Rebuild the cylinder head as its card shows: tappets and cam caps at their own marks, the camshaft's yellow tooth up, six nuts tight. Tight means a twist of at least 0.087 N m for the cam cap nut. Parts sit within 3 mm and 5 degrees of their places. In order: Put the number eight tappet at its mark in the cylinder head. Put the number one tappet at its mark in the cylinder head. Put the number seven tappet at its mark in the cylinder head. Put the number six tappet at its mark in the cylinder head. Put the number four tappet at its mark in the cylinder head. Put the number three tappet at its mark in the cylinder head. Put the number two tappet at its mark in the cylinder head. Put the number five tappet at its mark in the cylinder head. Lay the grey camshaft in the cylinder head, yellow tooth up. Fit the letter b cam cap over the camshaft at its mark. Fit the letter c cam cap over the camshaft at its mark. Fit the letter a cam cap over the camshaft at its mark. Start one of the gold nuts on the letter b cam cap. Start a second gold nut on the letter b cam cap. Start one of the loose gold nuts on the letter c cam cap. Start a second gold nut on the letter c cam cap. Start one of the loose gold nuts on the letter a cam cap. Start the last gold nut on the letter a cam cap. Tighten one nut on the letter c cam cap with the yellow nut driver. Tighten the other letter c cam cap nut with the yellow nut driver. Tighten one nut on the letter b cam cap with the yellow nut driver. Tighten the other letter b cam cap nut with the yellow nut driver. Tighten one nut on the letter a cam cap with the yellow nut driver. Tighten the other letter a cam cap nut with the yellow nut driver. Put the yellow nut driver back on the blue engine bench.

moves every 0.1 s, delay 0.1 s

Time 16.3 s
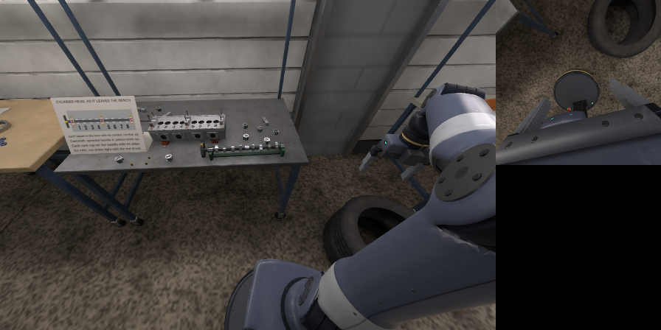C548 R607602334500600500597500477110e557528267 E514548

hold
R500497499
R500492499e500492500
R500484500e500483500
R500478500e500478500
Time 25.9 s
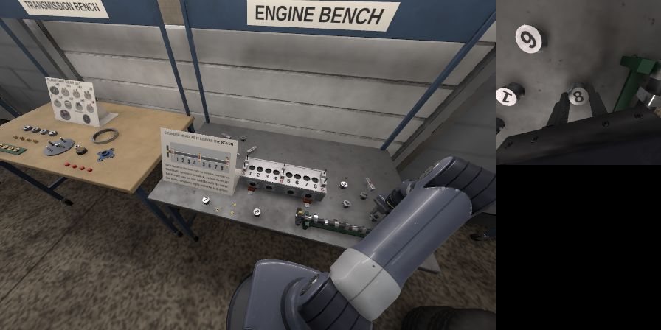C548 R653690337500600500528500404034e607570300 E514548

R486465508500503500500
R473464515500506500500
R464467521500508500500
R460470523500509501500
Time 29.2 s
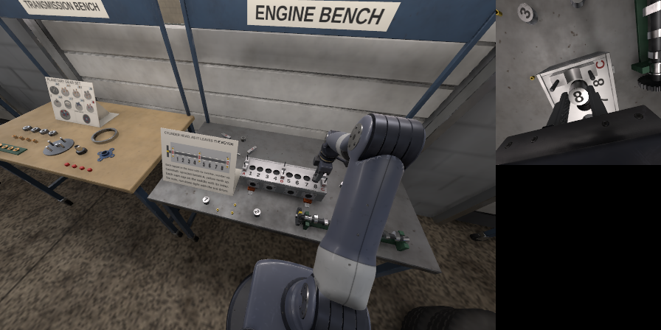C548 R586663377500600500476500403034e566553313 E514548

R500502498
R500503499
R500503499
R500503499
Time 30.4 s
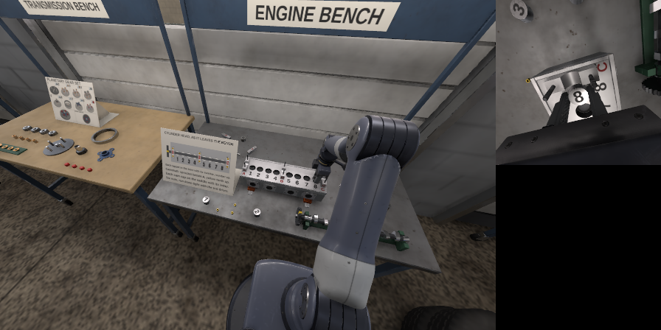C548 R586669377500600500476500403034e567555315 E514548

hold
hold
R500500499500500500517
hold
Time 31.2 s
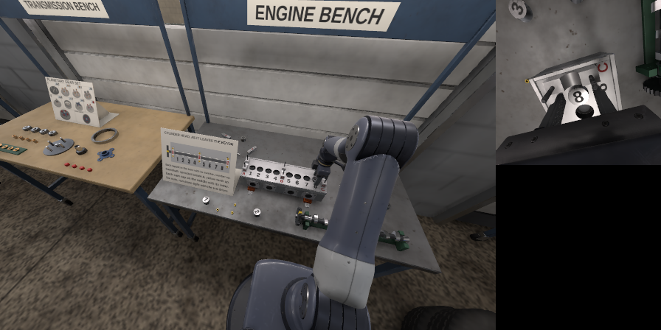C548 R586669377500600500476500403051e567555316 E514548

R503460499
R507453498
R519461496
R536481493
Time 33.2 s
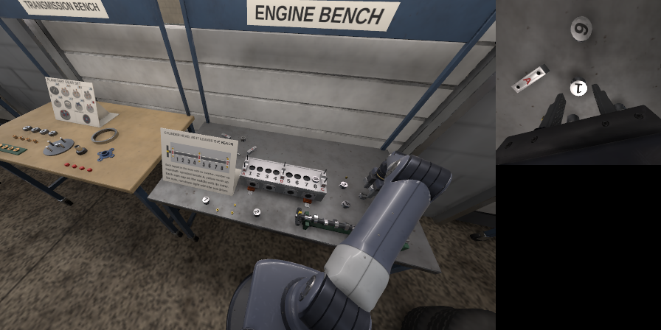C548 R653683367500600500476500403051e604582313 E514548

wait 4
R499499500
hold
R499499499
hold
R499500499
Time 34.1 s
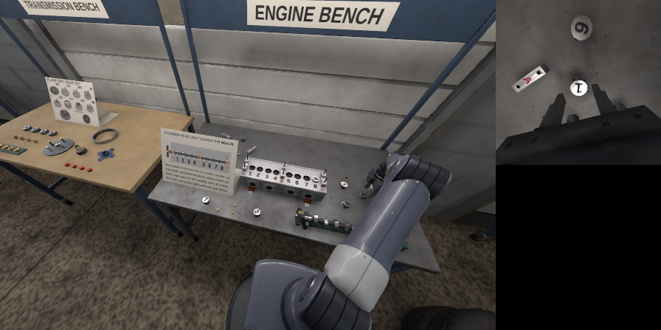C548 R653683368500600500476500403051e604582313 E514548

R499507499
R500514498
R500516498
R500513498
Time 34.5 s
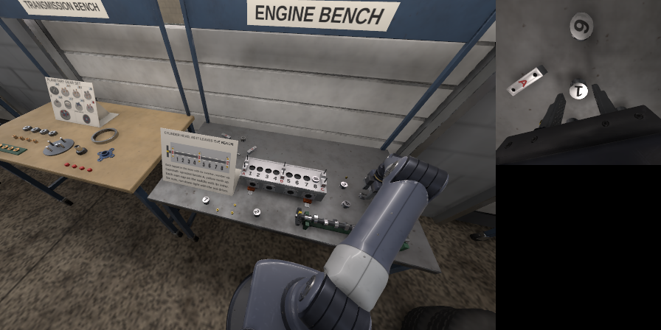C548 R653688367500600500476500403051e604585314 E514548

R499507499
R499503499
hold
hold
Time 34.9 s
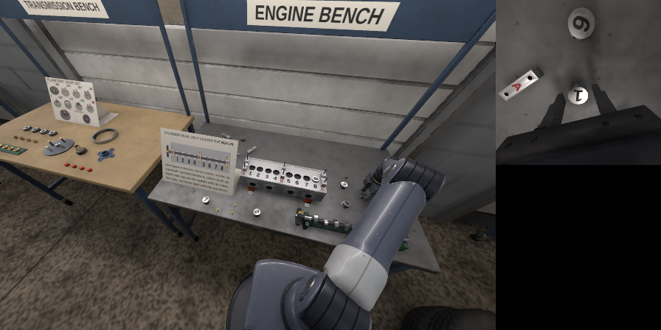C548 R653690367500600500476500403051e605586314 E514548

hold
R500499499500500500460
R500499499500500500460
R500499499500500500460
R499499500500500500463
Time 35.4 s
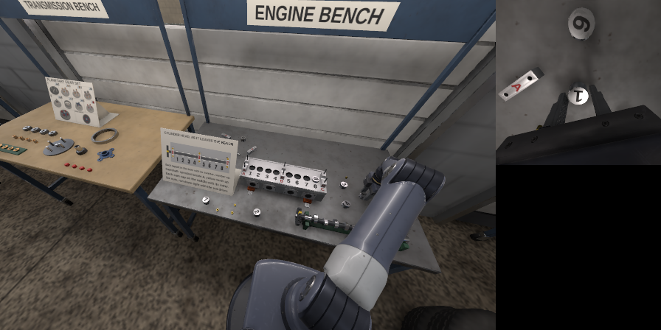C548 R653690367500600500476500403034e605586314 E514548

R499496500
R499482499
R499465499
R499451499
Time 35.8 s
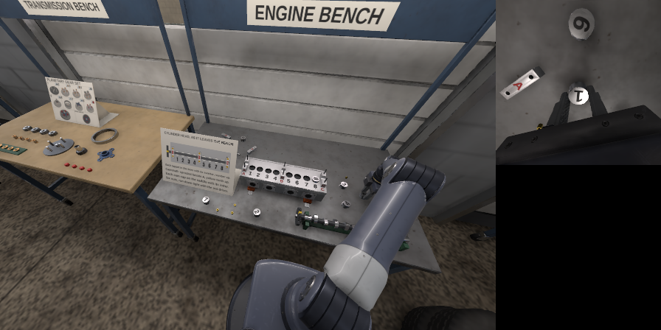C549 R653685367500600500476500403034e603582313 E514548

R496445500500498500500
R489445501500494500500
R481448503500489500500
R471454505500483500500
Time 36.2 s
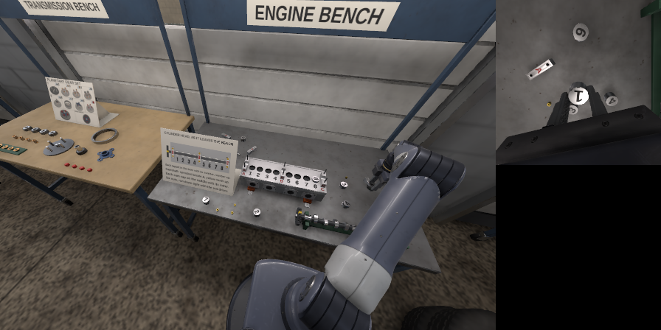C548 R650662368501600500483500402034e597568309 E514548

R462462507499477501500
R453471509500472500500
R449482510500469500500
R445488511500467500500
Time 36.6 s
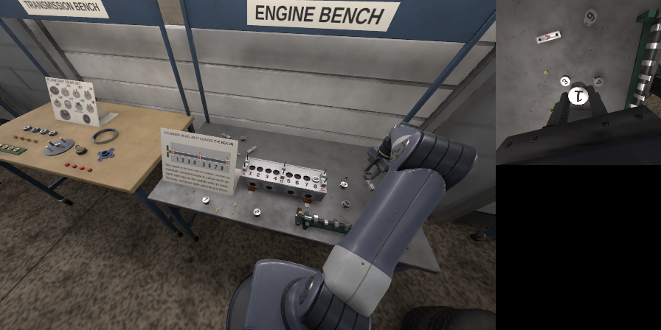C548 R633648371501600500519500402034e585556307 E514548

R444492511499466501500
R446494510500467501500
R445494511500466500500
R445494510500466500500
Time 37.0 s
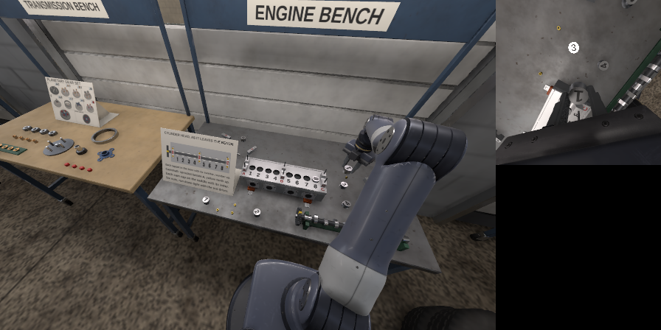C548 R609645376500600500564500423034e573550307 E514548

R445495510500466501500
R445494511500467501500
R445494511500467500500
R445494511500466500500
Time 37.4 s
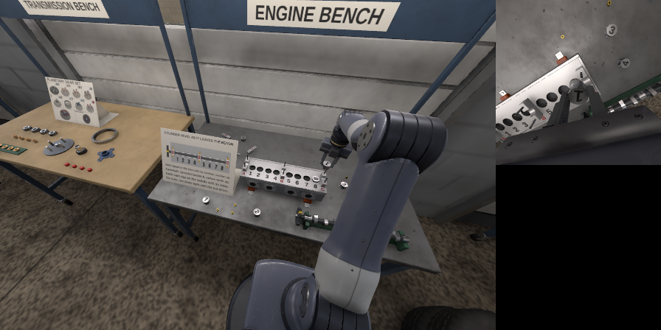C548 R588643380500600500591500458034e565547308 E514548

R445494510500466501500
R445494510500466501500
R446494510500466500500
R446495511500467500500
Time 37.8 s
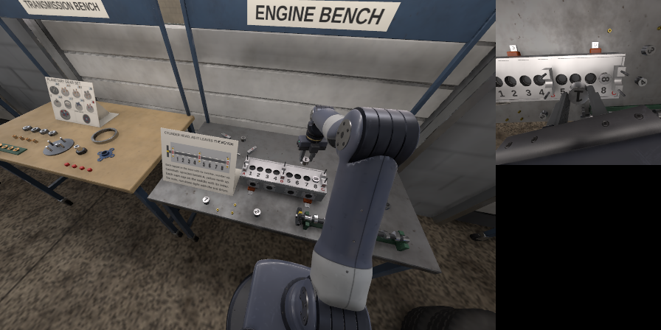C548 R562641386500600500599500515034e552546309 E514548

R445495511500467501500
R445494511500466501500
R445494510500466500500
R445497510500466500500
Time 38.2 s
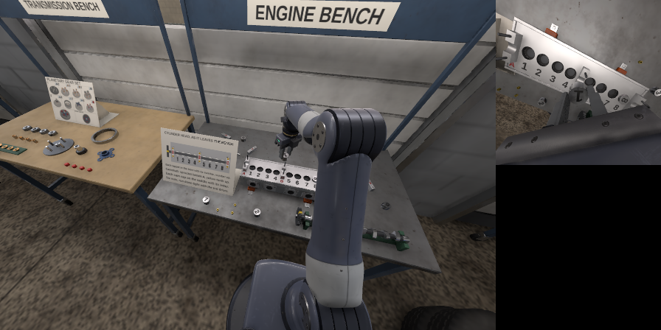C548 R541639390500600500583500555034e544548312 E514548

R446502510500467501500
R450513510500469501500
R456525509501472500500
R466538506501478500500
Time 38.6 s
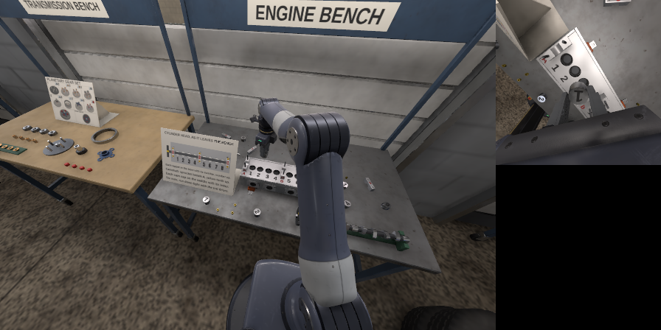C548 R515642395501600499542500591034e531556318 E514548

R478544503500486501500
R490541502500493501500
R496531500
R500517499
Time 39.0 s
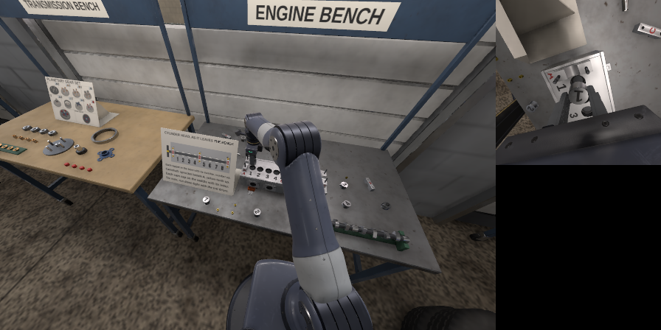C549 R506660397500600499524501597034e527565324 E514548

R501506499501500500500
hold
hold
hold
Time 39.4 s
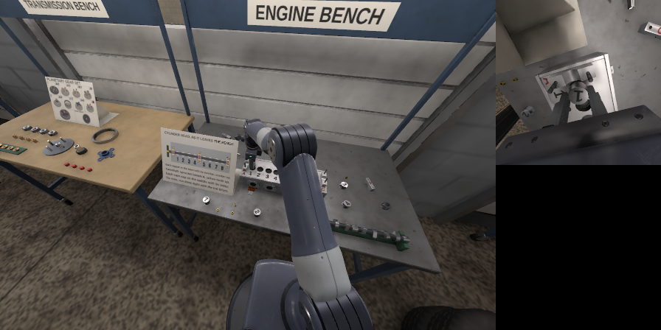C549 R506663397500600500524500597034e527565324 E514548

hold
R501499498
R502499498
hold
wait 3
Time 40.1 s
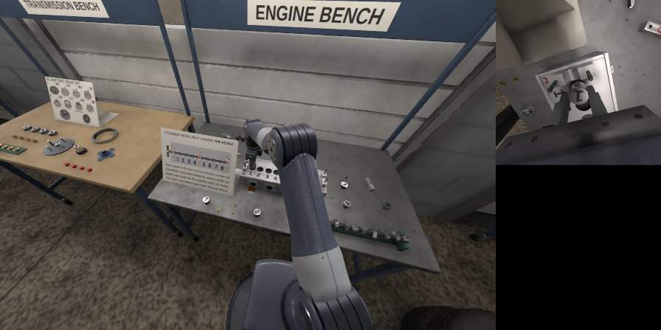C549 R507663397500600500524500597034e527565324 E514548

R500500499
R500501498
R500501498
R500501499
R501502499
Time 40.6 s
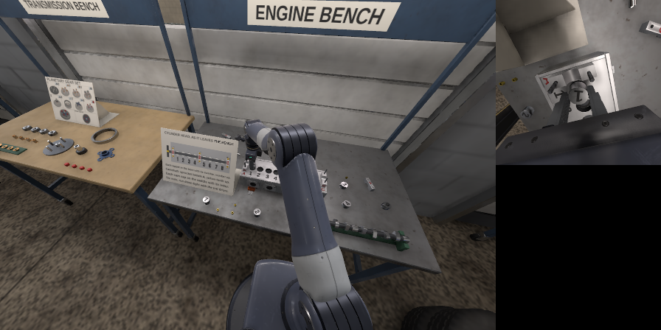C548 R506664396500600500524500597034e527566324 E514548

R501503499
R501503499
R500503499
R501503499
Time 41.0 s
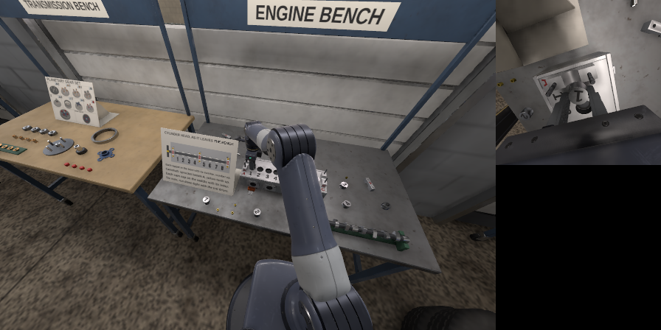C549 R506666396500600500524500597034e527566325 E514548

R501503499
R501503499
R501502499
R501503499
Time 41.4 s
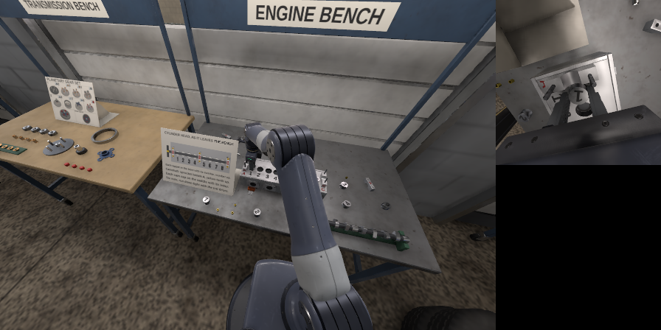C549 R507668396500600500524500597034e527567325 E514548

hold
hold
R500499499
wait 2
R501499499500500500517
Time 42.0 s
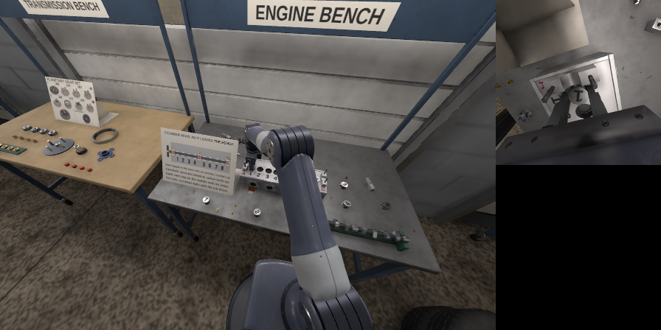C549 R506669396500600500524500597034e526568326 E514548

hold
hold
hold
hold
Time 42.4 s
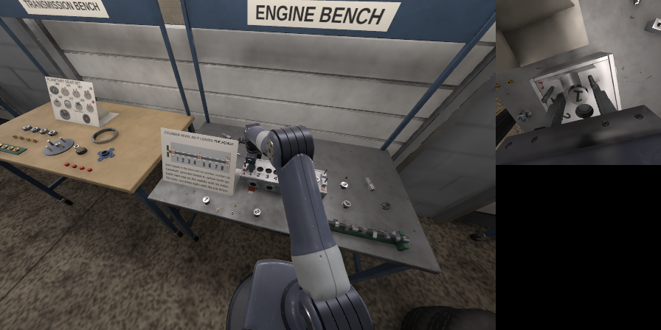C549 R506669397501600500524500597051e526568326 E514548

hold
R500491499
R500476499
R499461497
R497453494
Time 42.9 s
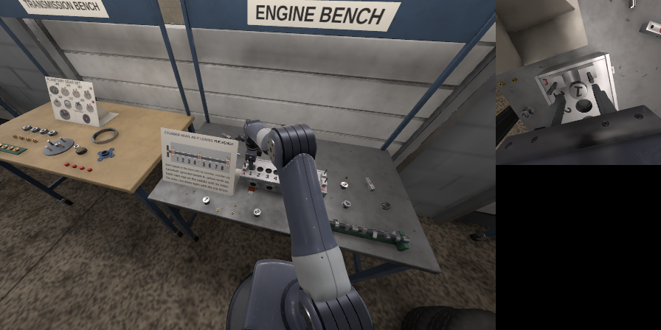C549 R506660396500600500524500597051e527563323 E514548

R490459485
R479473474
R471490465
R468504461
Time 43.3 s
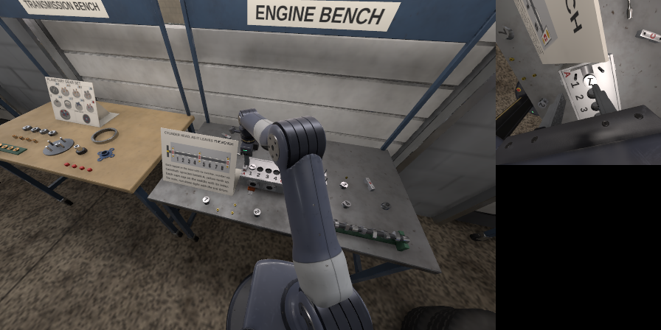C548 R498648387501600500524500597051e525554314 E514548

R467512460
R467514461
R467515463
R466516465
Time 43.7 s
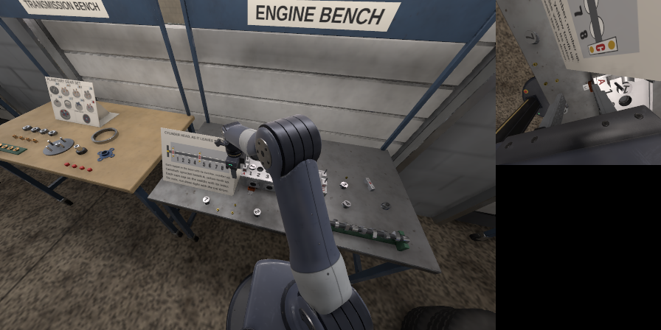C548 R484654370501600500524500597051e518550307 E514548

R463518468
R461520472
R459523479
R458525488
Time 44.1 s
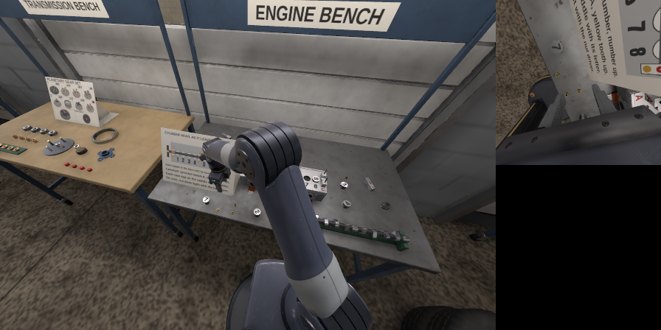C548 R469662359501600500524500597051e510552304 E514548

R458528496
R459529502
R468529503
R482529502
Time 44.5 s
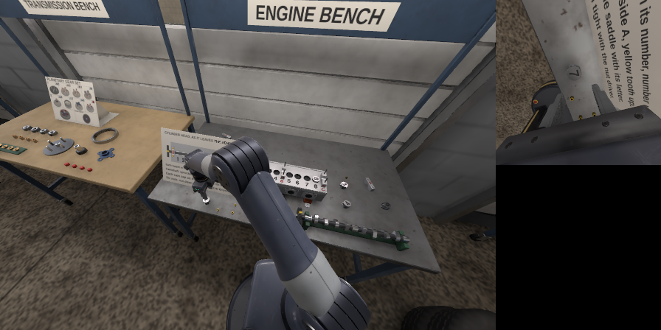C548 R450676358501600500524500597051e496567308 E514548

R493522501
R499511500
hold
R501500499
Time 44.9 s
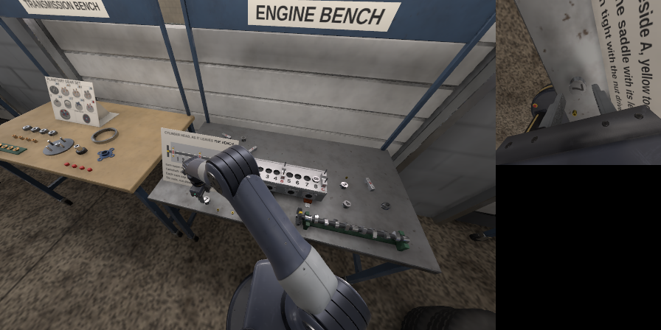C548 R448682358501600500524500597051e493571310 E514548

hold
hold
hold
R501506500
R500514499
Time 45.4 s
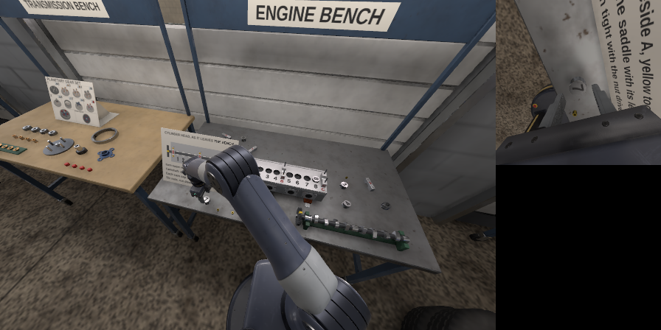C548 R448683358500600500524500597051e493571310 E514548

R500516499
R501512499
R501507499500500501500
R501504499
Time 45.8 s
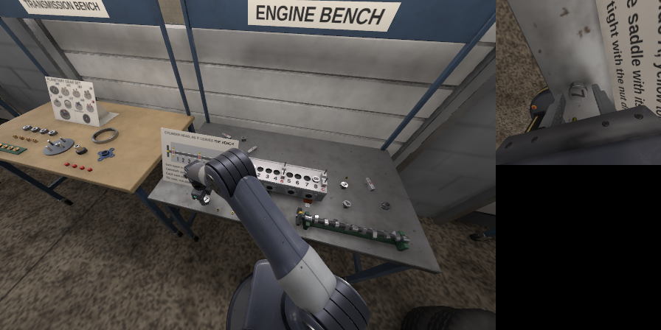C548 R448689358500600500524500597051e492575311 E514548

hold
hold
hold
R501499499500500500460
R501499499500500500460
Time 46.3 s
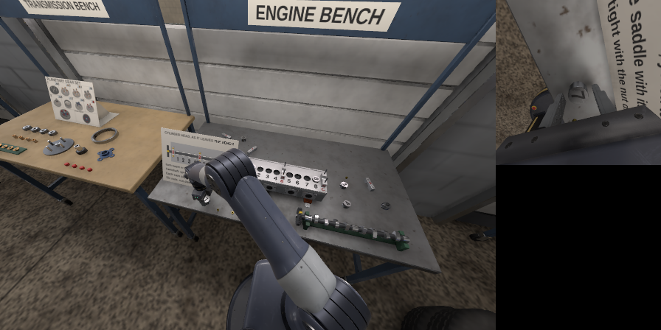C548 R448690358500600500524500597051e492575312 E514548

R500499500500500500460
R500499500500500500460
hold
hold
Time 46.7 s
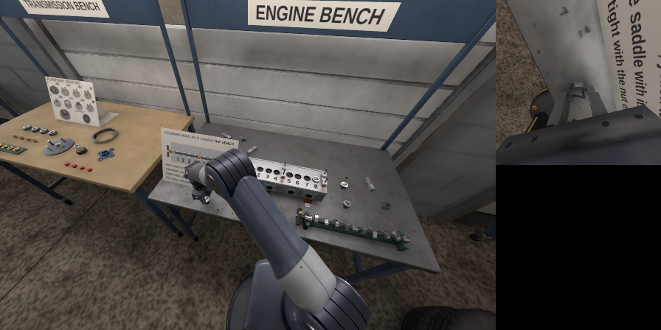C548 R447690358500600500524500597034e492576312 E514548

R504491498
R509476497
R521468496
R538473492
R550480489
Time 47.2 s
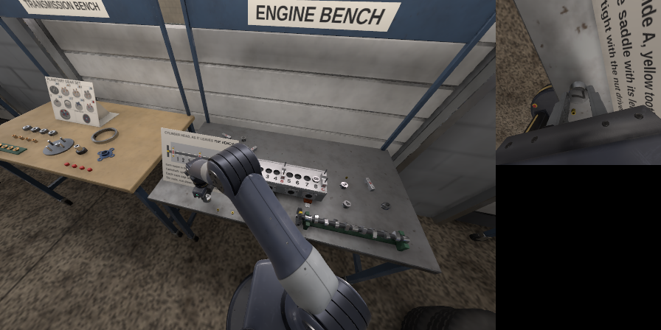C548 R452682358500600500524500597034e496568310 E514548

R554485489
R555486489
R555486489
R555486491
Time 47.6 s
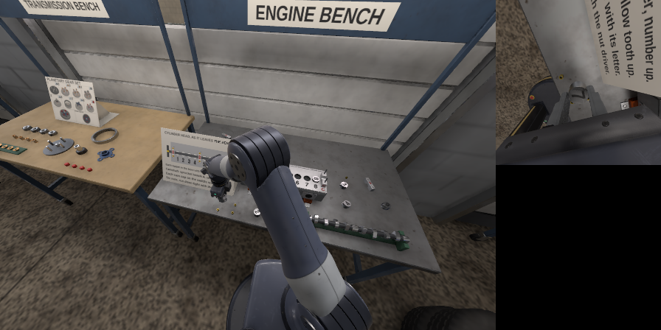C548 R477674353499600500524500597034e512552305 E514548

R555487494
R556487497
R555487501
R556487505
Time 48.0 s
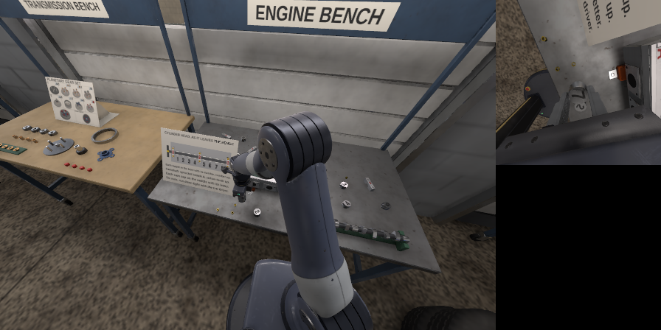C548 R500669351499600500524500597034e526544302 E514548

R555487509
R554487513
R553488516
R552489519
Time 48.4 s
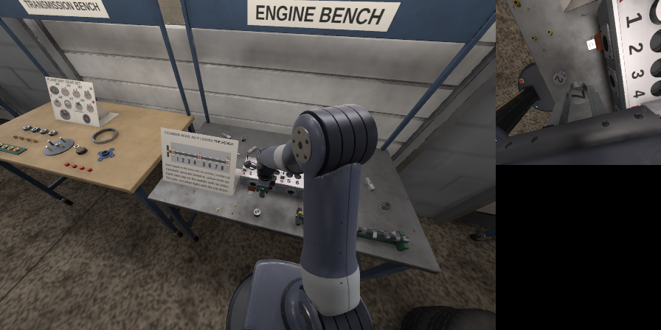C548 R524663356499600500524501597034e538541302 E514548

R552489521
R552489522
R551490522
R550490523
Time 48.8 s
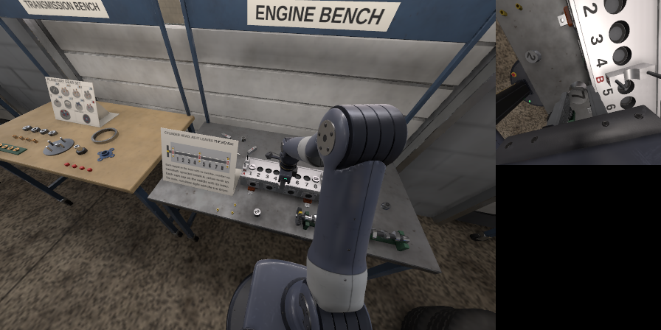C548 R546659366499600499524501597034e548543305 E514548

R550489523
R550492522
R549498521
R540508517
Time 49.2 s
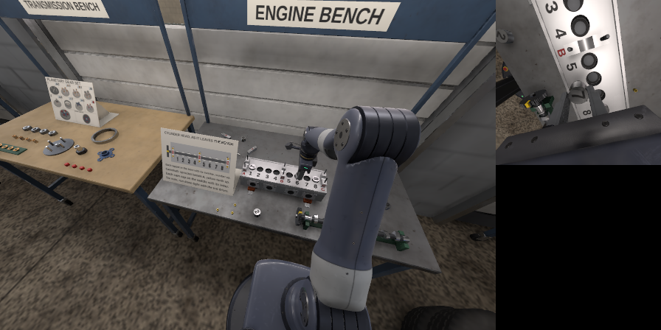C548 R565656375499600499524501597033e555546308 E514548

R522519509
R507520503
R502511500
R501503499
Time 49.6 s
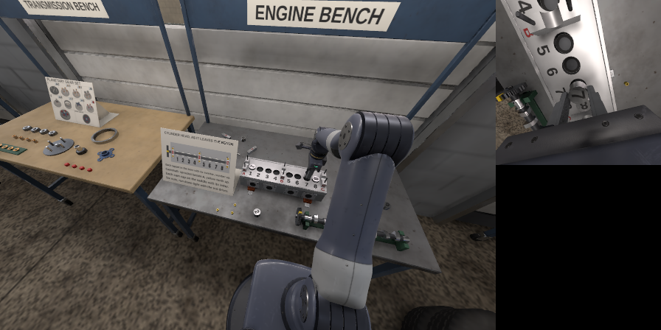C549 R576663380500600499524501597033e561552314 E514548

hold
hold
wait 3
R499499499
hold
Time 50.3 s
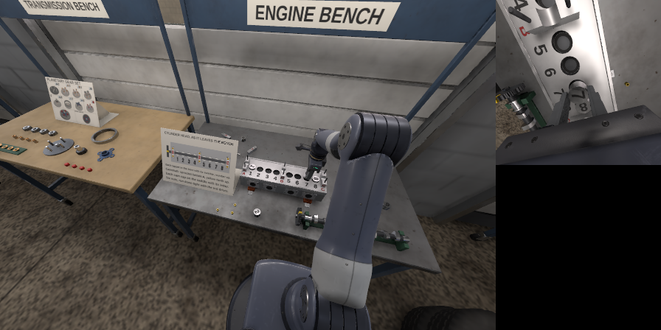C548 R576663380500600500524500597033e561553315 E514548

hold
hold
hold
R500500497
R500501497
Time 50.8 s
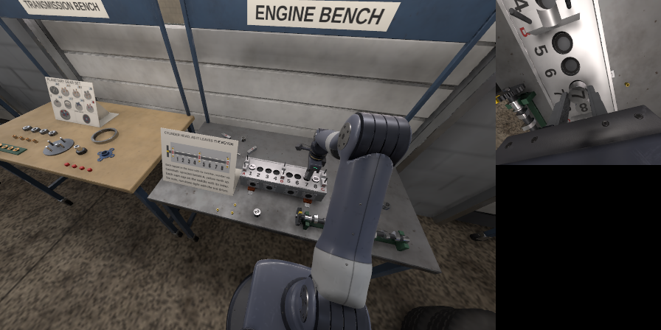C548 R576663380500600500524500597033e561552314 E514548

R501502498
R501503499
R500503499
R500503499
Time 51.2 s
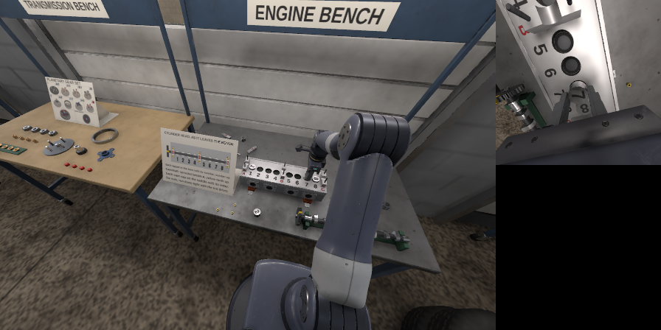C548 R576665379500600500524500597033e561553315 E514548

R500503499
R500503499
R500503499
R500503499
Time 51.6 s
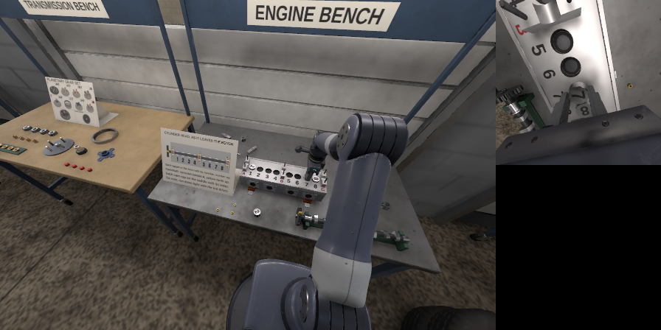C548 R576667379500600500524500597033e562554316 E514548

R500503499
R500503499
R500503499
R500503499
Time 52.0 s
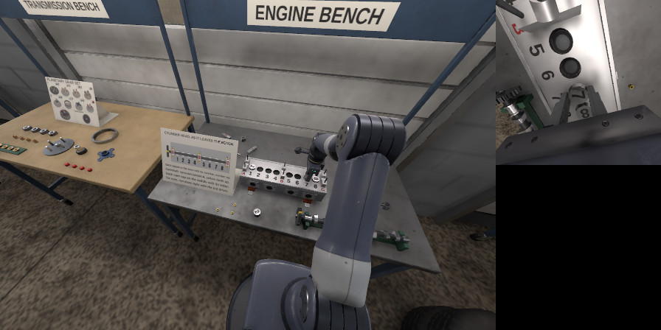C548 R576668379500600500524500597033e562555316 E514548

hold
hold
R500499499500500500517
hold
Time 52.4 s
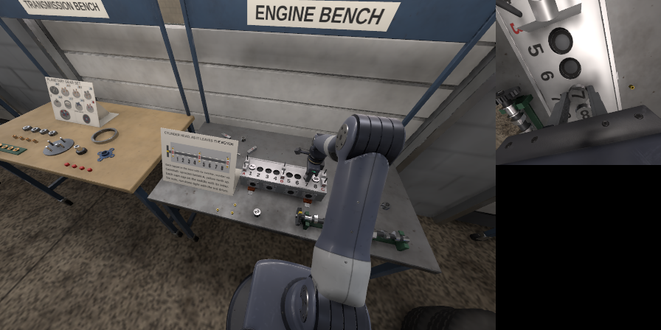C548 R576669379500600500524500597040e562555317 E514548

hold
hold
R501497499
R502484498
